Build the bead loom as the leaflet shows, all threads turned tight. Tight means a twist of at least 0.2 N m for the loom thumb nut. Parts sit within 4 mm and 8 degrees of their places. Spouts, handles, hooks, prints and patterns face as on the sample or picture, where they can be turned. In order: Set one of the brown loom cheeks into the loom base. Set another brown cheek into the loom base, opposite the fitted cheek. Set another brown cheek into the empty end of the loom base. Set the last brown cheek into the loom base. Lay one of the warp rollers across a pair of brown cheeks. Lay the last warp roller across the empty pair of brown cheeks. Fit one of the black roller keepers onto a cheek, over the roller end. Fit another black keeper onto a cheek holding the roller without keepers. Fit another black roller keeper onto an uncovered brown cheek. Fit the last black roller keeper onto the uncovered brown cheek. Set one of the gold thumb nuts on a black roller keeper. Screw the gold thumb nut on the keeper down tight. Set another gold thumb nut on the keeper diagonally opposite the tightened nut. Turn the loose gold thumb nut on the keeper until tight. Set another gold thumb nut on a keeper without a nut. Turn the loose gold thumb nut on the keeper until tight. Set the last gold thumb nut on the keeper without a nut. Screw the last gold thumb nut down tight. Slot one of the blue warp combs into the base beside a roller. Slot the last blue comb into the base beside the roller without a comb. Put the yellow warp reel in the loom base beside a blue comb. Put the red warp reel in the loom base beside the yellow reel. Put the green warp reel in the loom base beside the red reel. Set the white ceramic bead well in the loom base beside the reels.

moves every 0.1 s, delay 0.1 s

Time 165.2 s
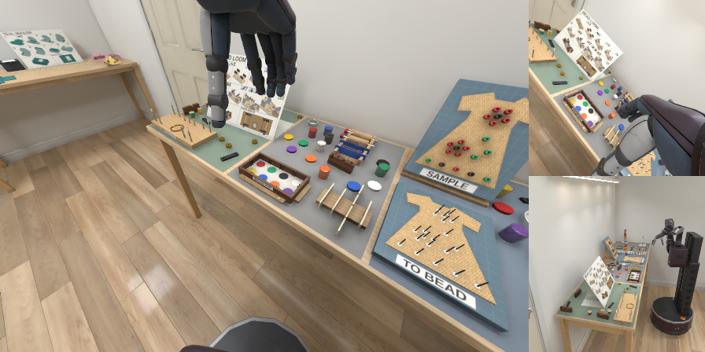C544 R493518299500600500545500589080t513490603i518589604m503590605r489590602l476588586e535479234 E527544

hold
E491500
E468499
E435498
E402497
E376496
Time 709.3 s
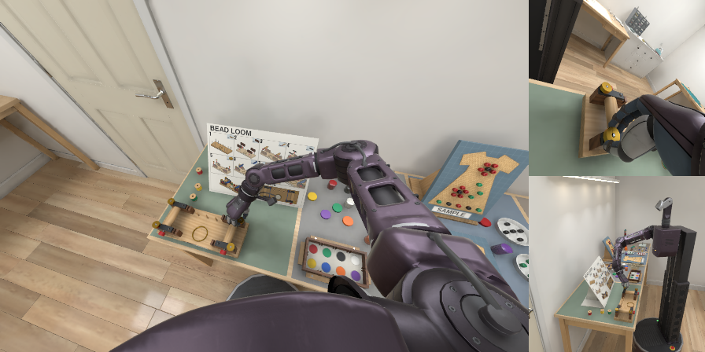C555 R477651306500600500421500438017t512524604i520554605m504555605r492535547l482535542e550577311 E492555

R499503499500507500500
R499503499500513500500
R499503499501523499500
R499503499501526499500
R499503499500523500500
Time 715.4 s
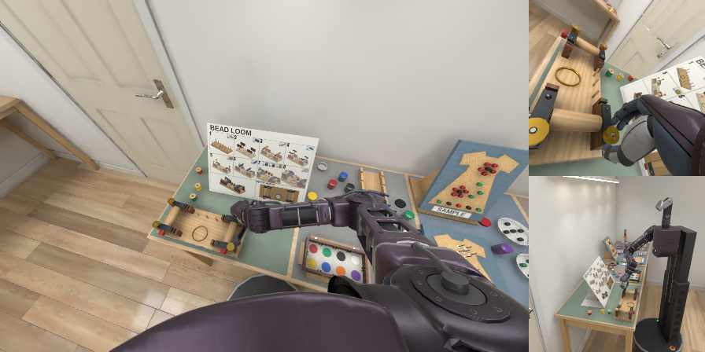C555 R477651306500600500434500575030t512518604i520561605m505561605r491534553l481533547e561601292 E492555

Rr500500502l501500501
Rl500500501
Rl500500501
R499500500500498500500l500500501
R499499500500495499500
R500499500500490499500
R499499499500485500500l501500501
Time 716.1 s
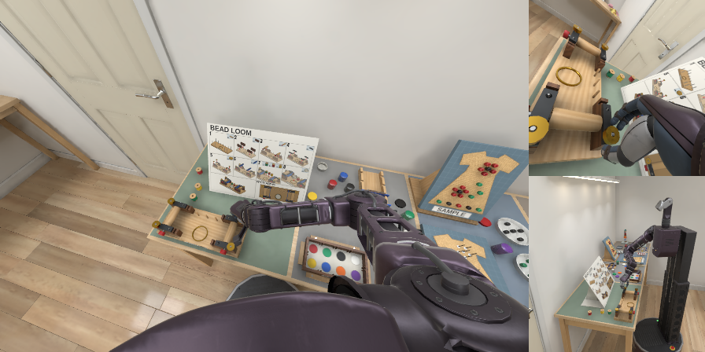C555 R477651307500600500431500572030t513517604i520561605m505561605r491534555l482533549e561600293 E492555

R499499499500479500500
R499499500500473500500
R499500500500469500500
R499500500500468500500
R500499499500475500500e497472519
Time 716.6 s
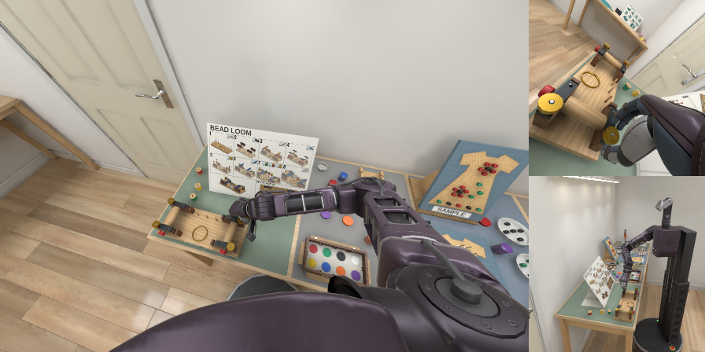C555 R477651307500600500407500536030t513517604i520561605m505561605r491534555l482533550e564590300 E492555

R499499500499487500500
hold
R499500499
hold
hold
hold
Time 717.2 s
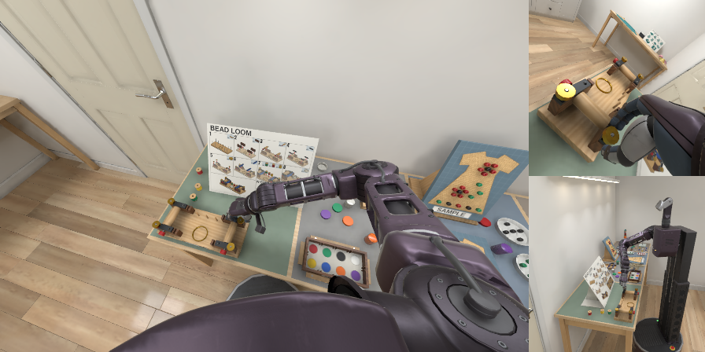C555 R477651307500600499402500520030t513517604i520561605m505561605r491534555l482533550e563585304 E492555

Rt500504500i500496500m500496500
R499500498
Ri500496500m500496500
Rt500503500i500496500m500496500
Ri500496500m500501500
Rt500503500i500501500m500501500
Rt500504499i500498499m500497499
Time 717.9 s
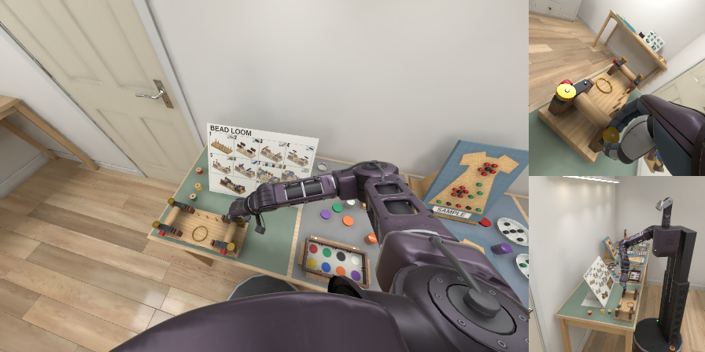C555 R477651306500600499402501520022t513522604i520556605m505558605r491534555l482533550e563585303 E492555

Rt501515496i499492498m500491497r500500498l500500498
Rt501516495i499490497m500490497
Rt502518494i498489497m500490496r500500498
Rt502520493m500490496r500500498l501500498
Rt502521493i498488497m500488496r500500498
R500501499501502500500t502522492i499488496r500500498l501500498
R500501499501504500500i499487496r500500498l500500498
R500502499500505500500t502524490m499487494r500500498
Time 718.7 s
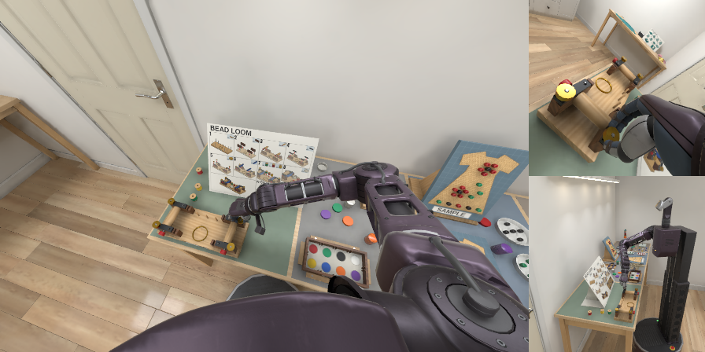C555 R477651306500600500403500523018t513524604i521554605m506556605r491534551l483533546e563586303 E492555

R500503499500505500500t503527489i497486495m499485494r500500498l500500498
R500503499500506500500t503528487i497485494m499485493r500501498
R499503499500508499500r500501498l500501498
R499503499500510499500r500501498
R500503500500511499500t505528488
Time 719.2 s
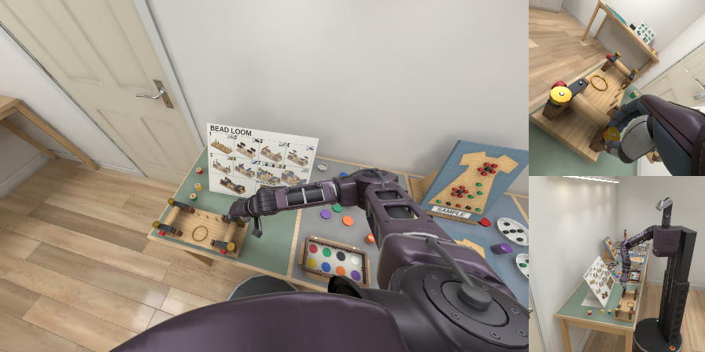C555 R477651306500600500406500534017t511524603i521553605m505555605r492535548l482534543e564590300 E492555

R500503500500511500500
R500503500500511500500
R500503500500510499500
R500503500500510499500t509528487i497487495m499484493r500501499l500501500
R500503501500511499500
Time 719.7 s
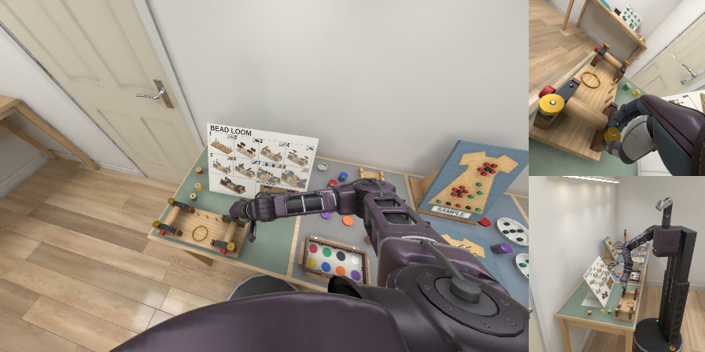C555 R477651306500600500413500550016t509525603i521552604m506556605r492535547l482535543e564595297 E492555

R500503501500509500500
Rt511528487
hold
hold
R500502501500504499500t513528487i496486495
R500502500500507499500
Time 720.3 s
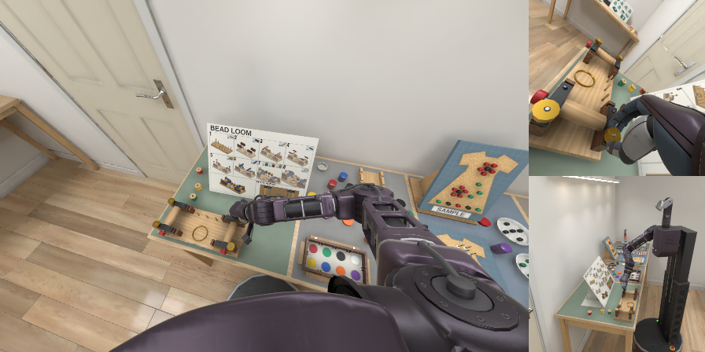C555 R477651306500600500417500556016t508525603i521553604m506556605r492536547l482535543e563597295 E492555

R500503500500509499500
R500503500500509500500
R500503500500509500500
R500502500499508499500
R500502500499506499500
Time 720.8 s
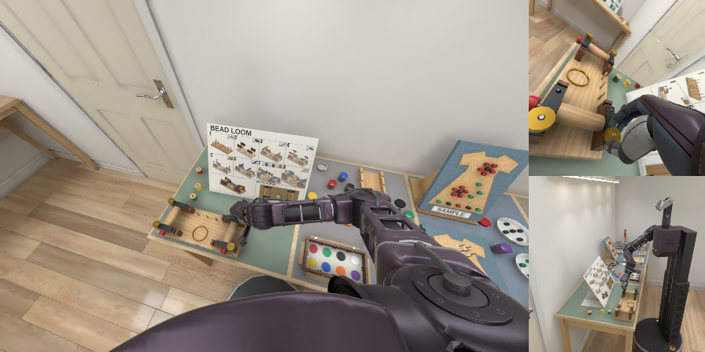C555 R477651306499600500426499567017t510525603i520553605m506556605r492536547l482535543e562601293 E492555

Rt513529487
hold
hold
R500502500500494499500t507515496i498492498m499491497
R500500500500487499500t499500500i500499500m500499500
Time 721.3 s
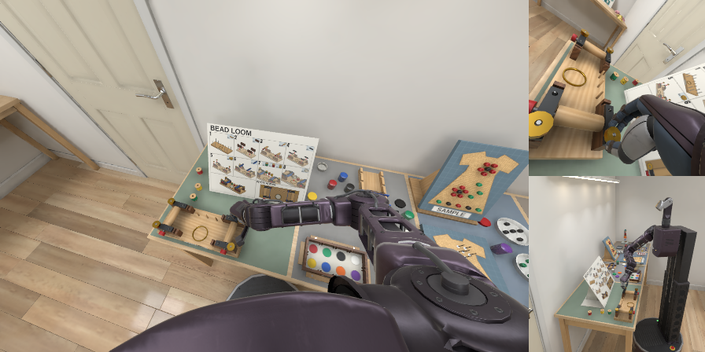C555 R477651306500600499427500569017t510525603i520553605m506556605r492536547l482535543e562600293 E492555

R501500500500485500500t500498500i500502500m500502500
R501499500500488500500t500497500i500504500m501504500e505487509
R500499500500493500500t501493500i500506500m500506500r500500501l500500501
R499498500i499506500m500506500r500497503l501498504
R499495500500502500500t502496501m500502500r500498505l500499503
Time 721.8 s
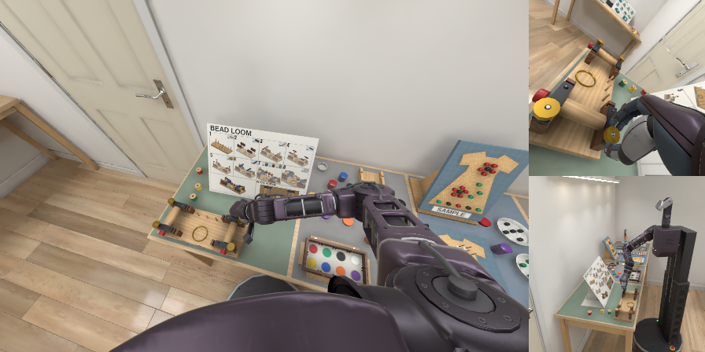C555 R477651306500600500416500554028t511519604i520559605m506561605r492536547l481535543e563596296 E492555

R499492499500506500500i500501500m500499500r500499503l500498504
R498488499500510500500r500500502l500500503
R498486499500512500500r500500502
R498487498500511500500
R499490499500508500500r500500502l500500501
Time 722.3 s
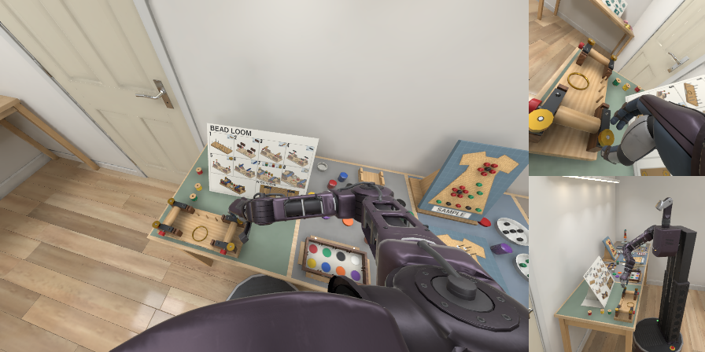C555 R477646306500600499424500565032t512517605i520561605m506562605r492534552l482534548e562597295 E492555

R499494499500505500500r500500502
hold
Rr500500502l501499501
hold
hold
R506500501500502499500t500506500i500495500m500495500
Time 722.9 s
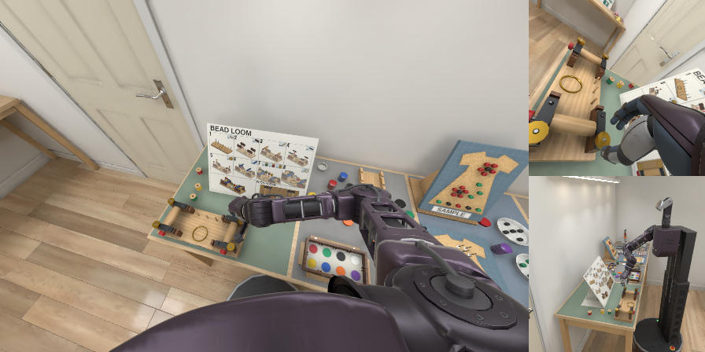C555 R477644306499600499428500569032t512517605i520561605m506562605r492533555l482533550e562598295 E492555

R514500503500505499500
R528500507500510500500i500495500m500495500
R541500510500514500500t501504499i499498499m500498499e534492488
R551500512500517500500t502514496i499493499m499493498r500501498l500500499e540488484
R556500514500520500500t501505499i500498500m500497499r500500499l500500499e542486481
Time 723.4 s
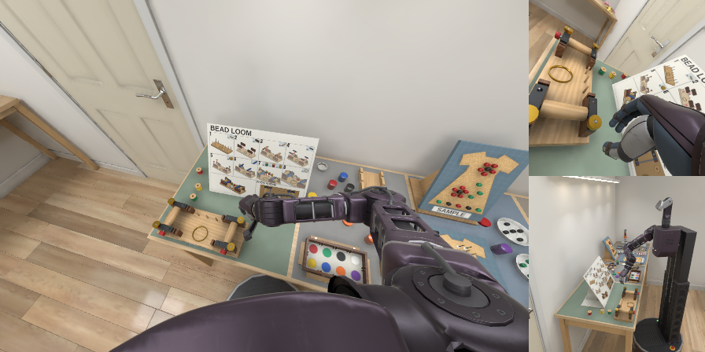C555 R490644309500600499439501579019t513524604i520555605m506556605r492534556l482533550e575595290 E492555

R558500514500521499500t501512496i499494499m500494498r500500498l500500498e541484478
R557500515501520499500t499499501i500499500m500500501r500500501l500500501e538482478
R557500514501520499500t499494502i500502501m500502502e535479478
R558500515500520499500t499491503
R558500515500520499500
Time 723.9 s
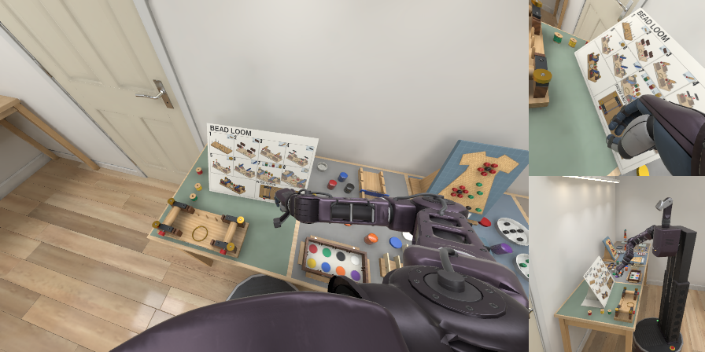C555 R519644317500600500470500596011t513529604i519553605m505553605r492534555l482533550e593586279 E492555

R558500515500520500500m500501500
R558500514500519500500
R558500515500517499500
R557500515500513499500
R557500515500509500500
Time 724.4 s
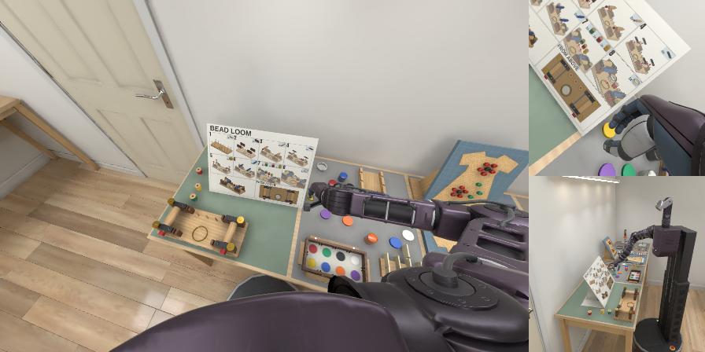C555 R549644325500600499502501600016t513525605i519554606m505554605r492534555l482533550e604574269 E492555

R558499514501507500500
R559499514501506499500
R558499515500505499500
R557500515500505500500
R558500515500505500500
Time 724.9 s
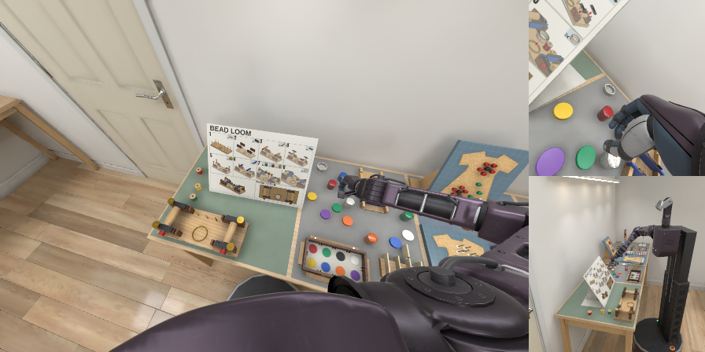C555 R578644332500600499513501599016t513525605i519554606m505554605r492534555l482533550e610563263 E492555

R558499515500505499500
R558499515500505499500
R556500515501505500500
R550505513501505500500
R542510511500504499500
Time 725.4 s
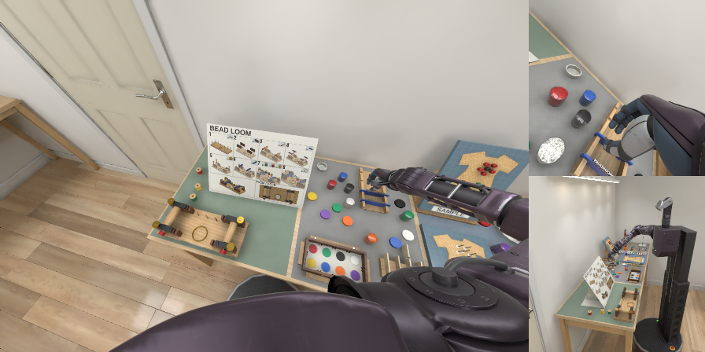C555 R607645340500600500522500598016t513525605i519554606m505554605r492534555l482533550e610562263 E492555

R528518507500502499500e493512514
R515523504500501499500
R505520502
R501515500
R499508499
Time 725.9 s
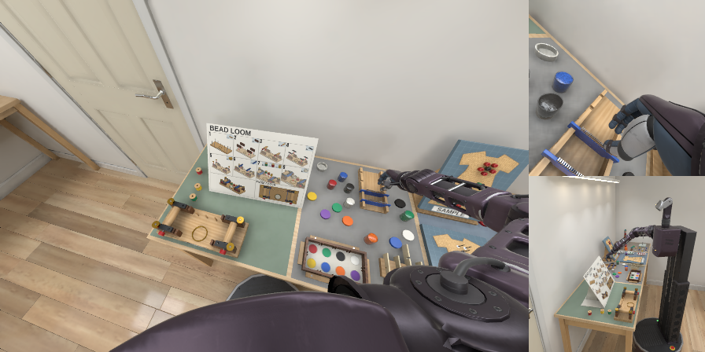C555 R618653342500600500525500597016t513525605i519554606m505554605r492534555l482533550e606568268 E492555

hold
hold
hold
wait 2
R498499499
R498498499
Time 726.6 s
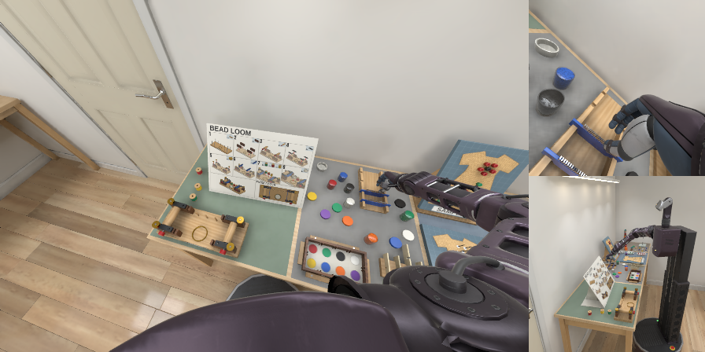C555 R618655342500600500525500597016t513525605i519554606m505554605r492534555l482533550e606568268 E492555

hold
hold
hold
R498503499
R497507499
R496513498
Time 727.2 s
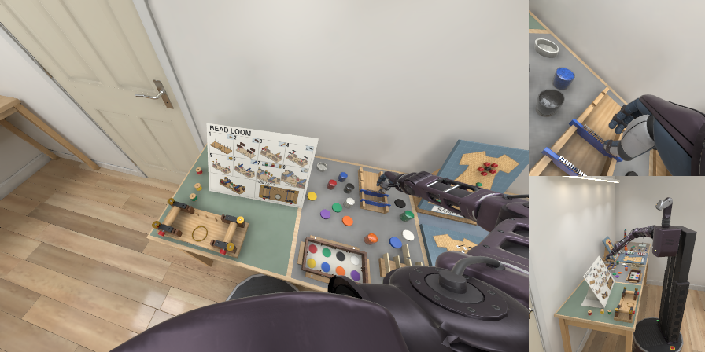C555 R618655342500600500525500597016t513525605i519554606m505554605r492534555l482533550e606569269 E492555

R496517498
R497519499
R498516500
R498511499
R499506499
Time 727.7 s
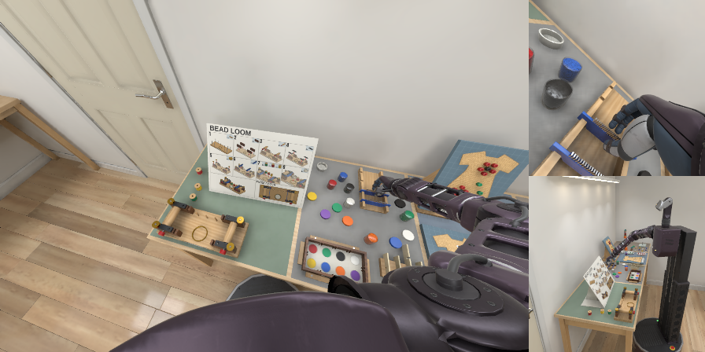C555 R617664342500600500525500597016t513525605i519554606m505554605r492534555l482533550e603575271 E492555

hold
hold
R498499499
hold
hold
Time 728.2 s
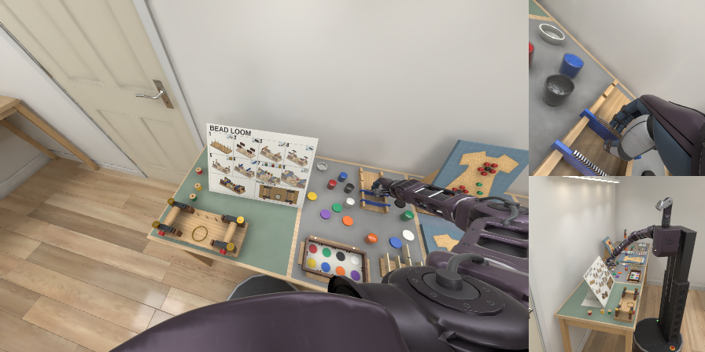C555 R617665342500600500525500597016t513525605i519554606m505554605r492534555l482533550e602575271 E492555

Rt500506500i500494500m500495500
hold
Ri500494500m500494500
Rt500505500i500494500m500494500
Rt500505500i500494500m500494500
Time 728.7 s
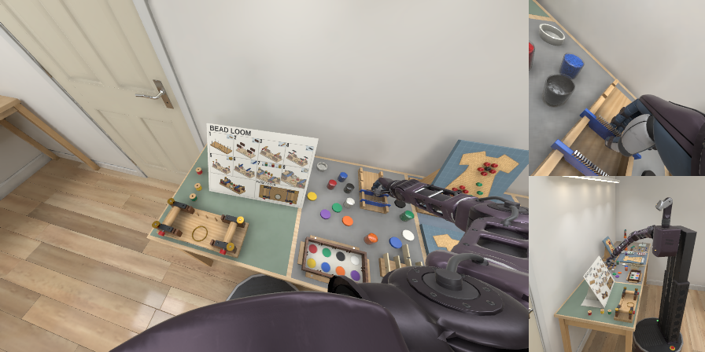C555 R617665342500600500525500597004t513531605i520547606m505547606r492534555l482533550e603575271 E492555

Rt500505500i500494500m500494500
Rt500504498i500497498m500498498
Rt501510496i499495497m499496497r500500498l500500498
Rt502516493i498493496m499494495
Ri498492497r500500497l501500498
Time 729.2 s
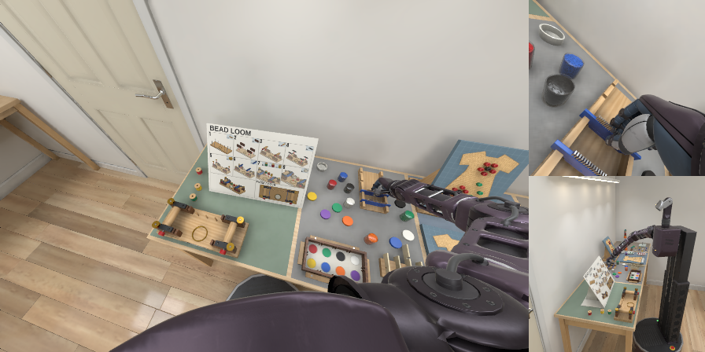C555 R617665342500600499525500597000t513533604i520545605m505545605r492534554l482533549e602575271 E492555

Rl501501498
R498498499r500500498
R498495499i497491497r500500498l500500498
R499490499r500500498l500500498
R499482499
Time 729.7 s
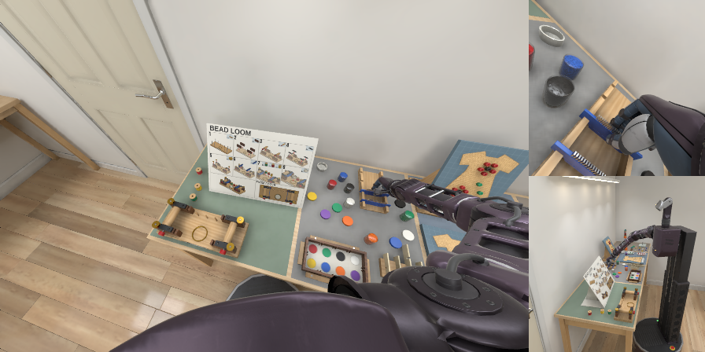C555 R617663342500600500525500597000t513533604i520545606m505545605r492534551l482533546e603574271 E492555

R498474499r500500498l500500498
R498468499
R497465498
R494466498500499501500m500494497r499501498l500501499
R489469497500498501500
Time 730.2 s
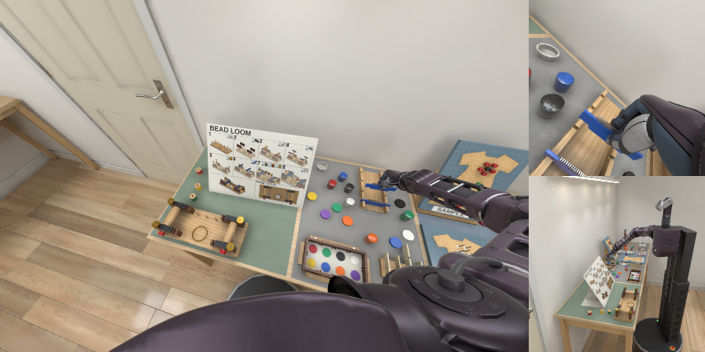C555 R617648342500600500524500597000t513533604i519545606m505545605r492534549l482534544e608564266 E492555

R478477494500494500500
R466484490500491500500
R454492487500488500500
R446497485500485500500
R442500485500484500500
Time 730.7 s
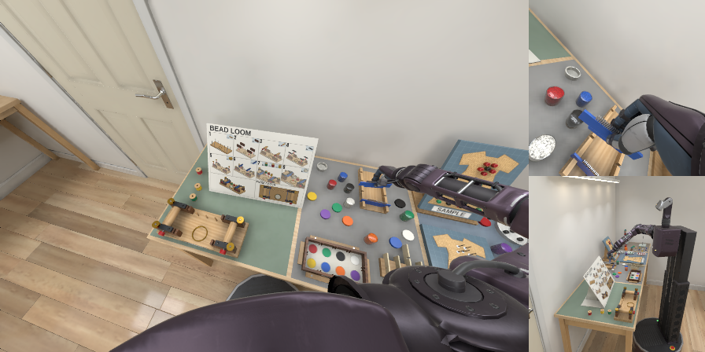C555 R599641337501600500508500600000t513533604i519545606m506545605r491535548l482534543e611558261 E492555

R442500485500484501500
R442500485500484501500
R442500484500484501500
R442500484500484500500
R443500485499484500500
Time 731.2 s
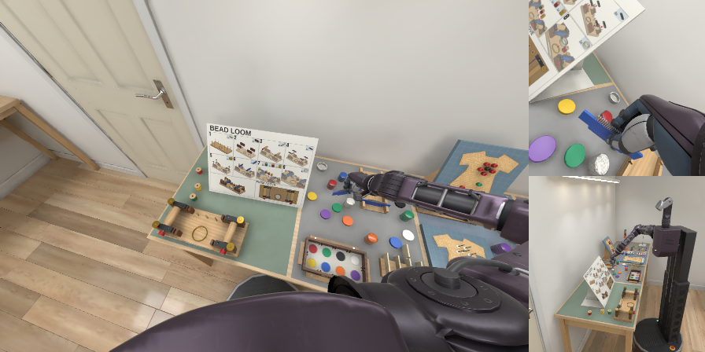C555 R570641330500600501480499598000t513533604i519545606m506545605r491535548l482534543e610561262 E492555

R443500485499484500500
R442500485500485501500e492514515
R442500485500485501500e490516517
R443499485500484500500
R443500484500484500500
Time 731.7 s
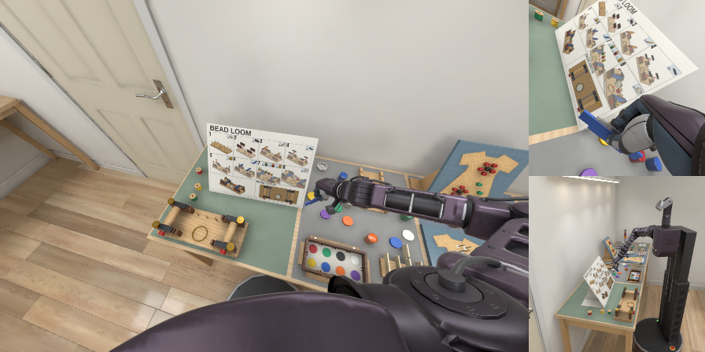C555 R542641322500600500455500589000t513533604i519545606m506545605r491535548l482534543e605570270 E492555

R442500485500484500500
R442500485500484500500
R442499485500484500500
R443499485500484500500
R443500484499484500500e467521527
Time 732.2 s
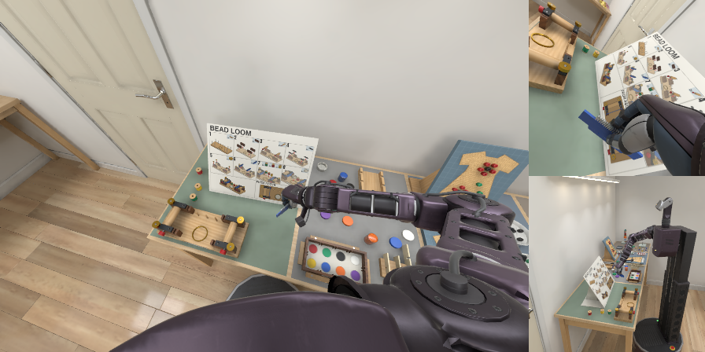C555 R514641315500600500432500573000t513533604i519545606m506545605r491535548l482534543e593583281 E492555

R442500484500484501500e463519527
R442500485500484501500
R443500485500485500500
R443499485500484500500
R443499484500484500500
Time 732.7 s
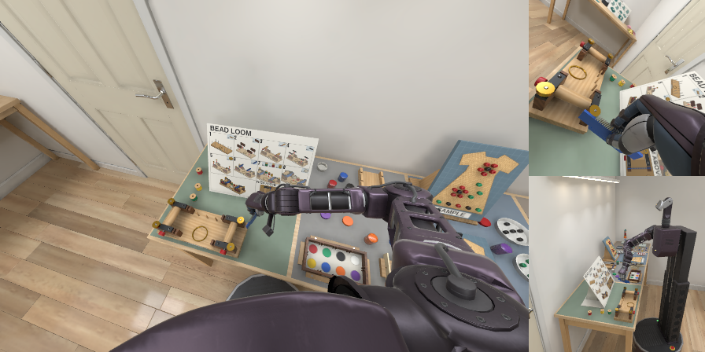C555 R485641307500600500414500552000t513533604i519545606m506545605r491535548l482534543e573592294 E492555

R444500485500485500500
R446502485500485500500e451506517
R451505486500486500500i498491496m499495498r500501499l500501499e454503513
R462509489500489501500e464503507
R474513493500493501500
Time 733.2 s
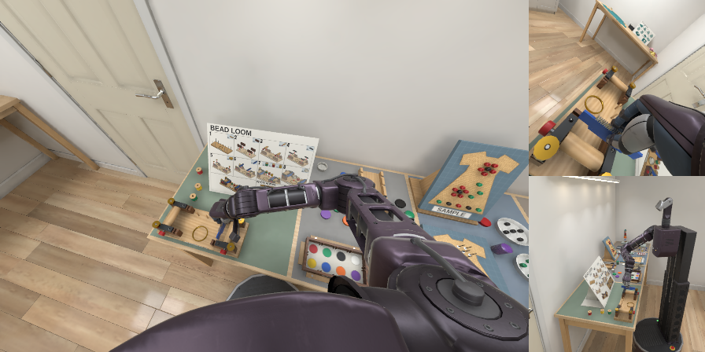C555 R461643300500600500404500529000t512533604i519544606m505546605r491535547l482535543e550595301 E492555

R486514496
R494512498
R499507499
hold
hold
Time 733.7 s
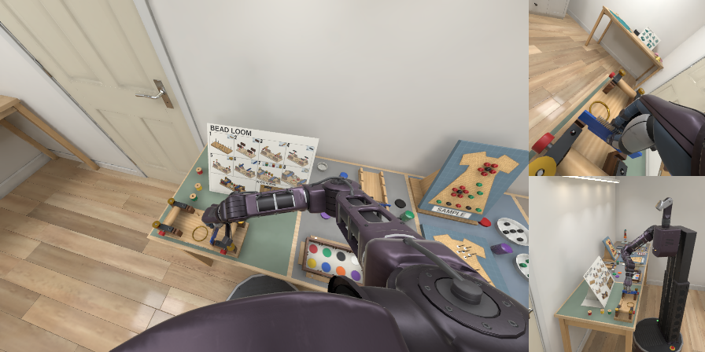C555 R457648300500600500404500527000t512533604i519544606m505546605r491535547l482535543e546597300 E492555

R499500499
hold
hold
hold
R500500500
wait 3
R500500499501501502500
R501501499502502504500
R502503499502503505500
R502506499501503505500
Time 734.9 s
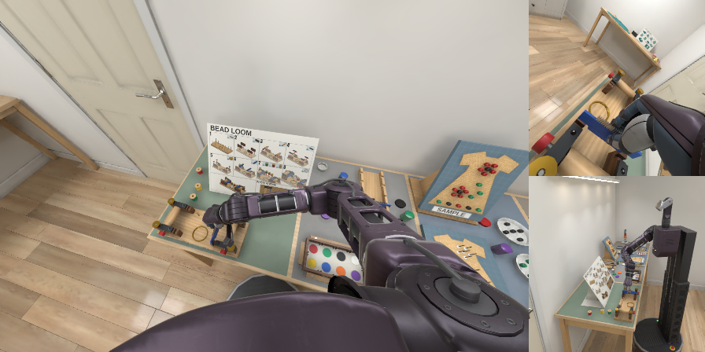C555 R457648300496600501404496528000t512533604i519544606m505546605r491535547l482535543e549599298 E492555

R500507499
R500507499
R499504500
R499502500501500500500
hold
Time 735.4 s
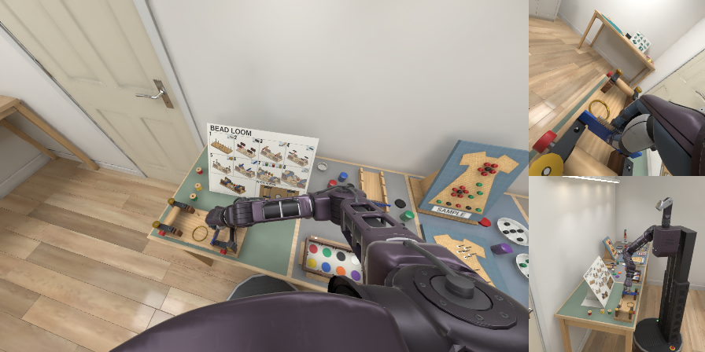C555 R458651300492600502405492530000t512533604i519544606m505546605r491535547l482535543e550601296 E492555

hold
hold
R499501499499501500500
R499502499499501501500t503514495m499493497r500501500
R499503499
R500503499
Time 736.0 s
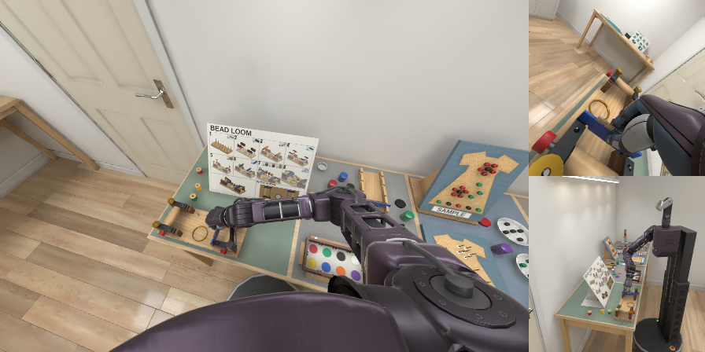C555 R458652300491600502405491531000t512533604i519544606m505545605r491536547l482535543e550602295 E492555

R500503499
R499504500
R499505500
R499505499
R499505500
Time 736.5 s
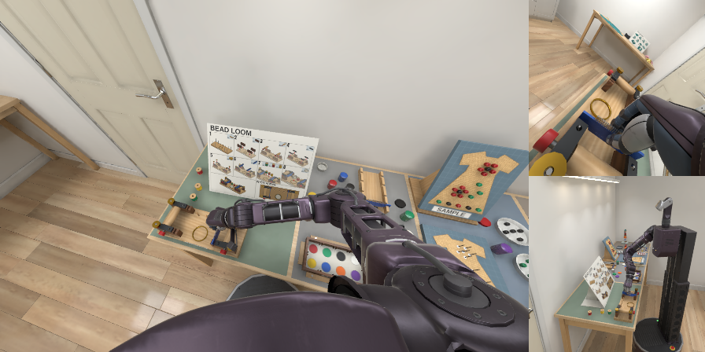C555 R458654300491600502405491531000t512533604i519544606m505545605r491536547l482535543e550603295 E492555

R499505500
R499500500
Rm500495498
R499500500
hold
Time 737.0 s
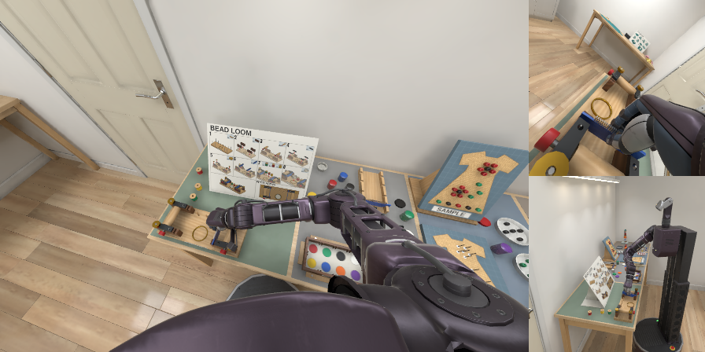C555 R457654300491600502405491531000t512533604i519544606m505545605r491536547l482535543e550603294 E492555

hold
hold
R499498500
R500496500
R500494500
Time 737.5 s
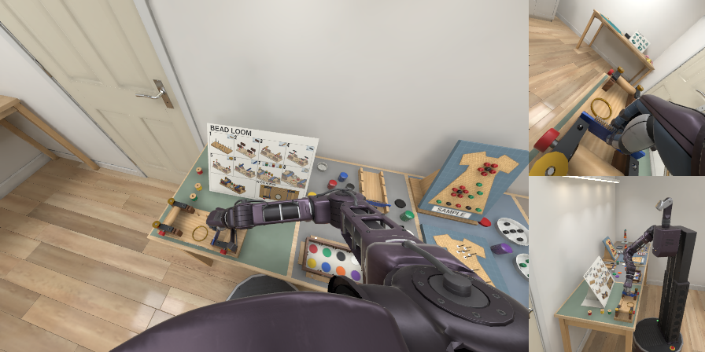C555 R458653300491600502405491531000t512533604i519544606m505545605r491536547l482535543e550602295 E492555

R499492500
R499492499
R499494499
hold
hold
